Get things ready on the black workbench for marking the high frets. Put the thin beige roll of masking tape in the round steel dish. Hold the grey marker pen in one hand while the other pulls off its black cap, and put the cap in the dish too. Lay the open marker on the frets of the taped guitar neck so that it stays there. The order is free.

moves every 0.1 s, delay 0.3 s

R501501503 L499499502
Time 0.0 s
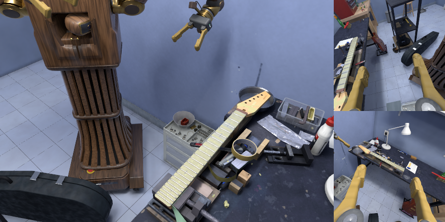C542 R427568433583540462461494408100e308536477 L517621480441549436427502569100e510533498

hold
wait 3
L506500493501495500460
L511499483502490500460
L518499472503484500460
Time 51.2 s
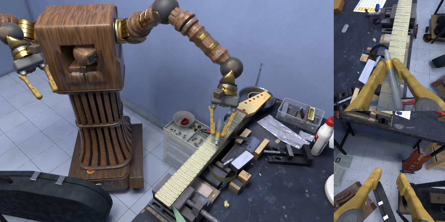C542 R402631416549571449427500431036e307572475 L540653388480574436405500530014e499581472

L499506502
hold
L500500502
hold
hold
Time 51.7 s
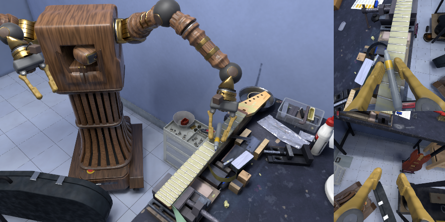C542 R402631416549571449428500431036e307572475 L540658387479574436405500530028e500583471

hold
L499489503e496511490
L499480503500498500506
L497478506499493500500
L496483511499487500500
L496491515498481500500
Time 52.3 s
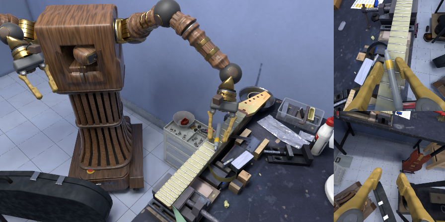C542 R402632416549571449428500431036e307572475 L540656387480574436405500530029e499582471

L496495518498478500500
L495498519499477499500
L495499519499477499500e472491496
L495499520499477499500e472493494
L495499520499476500500
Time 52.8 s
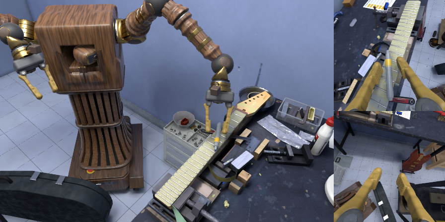C542 R402631416549571449427500431036e307572475 L539651392494572431400500508034e490571476

L495500521499476500500
L494500521499476500500
L493501521499477500500
L494501521499477500500
L494502521499477500500
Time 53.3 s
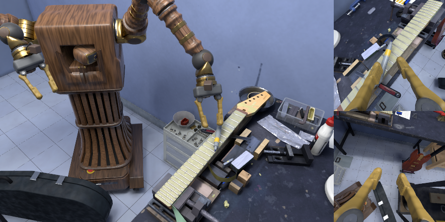C542 R402631416549571449427500431036e307572475 L537651399519571432403501474034e479564479

L495503521500476500500
L495509519501476501500
L497515517502477502500
L499522515503477504500
L501525513504478505500
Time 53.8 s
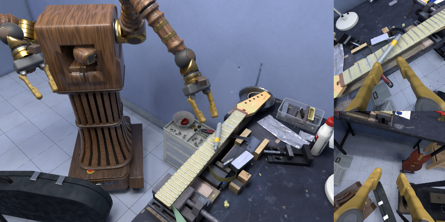C542 R402631416549571449427500431036e307572475 L535651407541570441418500443034e464564478

L502526512504478506500
L502526512505478506500
L501525511504479506500
L500523510504481506500
L500518509503485505500
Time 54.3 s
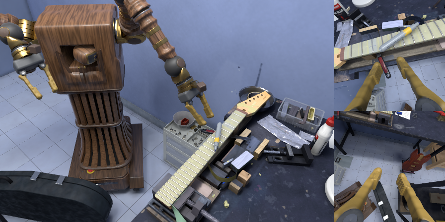C542 R402631416549571449428500431036e307572475 L535660412553575461441499419034e469565476

L500513507502490503500
L500507505501494502500
hold
hold
hold
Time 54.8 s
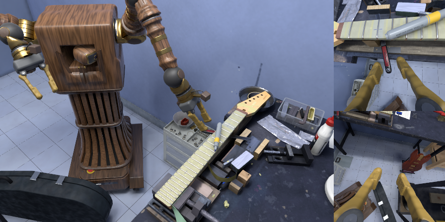C542 R402631416549571449428500431036e307572475 L536668415555581477462500408034e476568474

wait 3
L500500501
hold
hold
L500500501
hold
hold
L502506502500502500500
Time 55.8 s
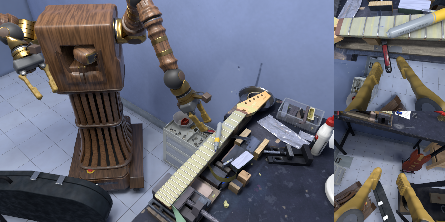C542 R402631416549571449428500431036e307572475 L536669415554581478463500407034e477568474

L504513504500504500500
L506520505500506500500
L507522506500507499500
L506520505500507499500
L505516505500505500500
L503510504500503500500
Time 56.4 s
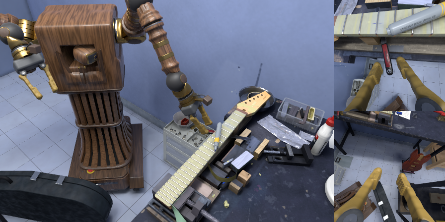C542 R402631416549571449427500431036e307572475 L538674416553581476458500409034e476572471

hold
hold
L499501502500501500474
hold
hold
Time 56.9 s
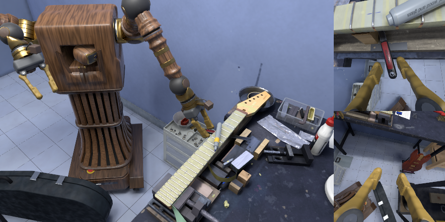C542 R402631416549571449427500431036e307572475 L540679416552581473454500411034e474575467

L499500502
hold
hold
L498500501
L494498496499498498500
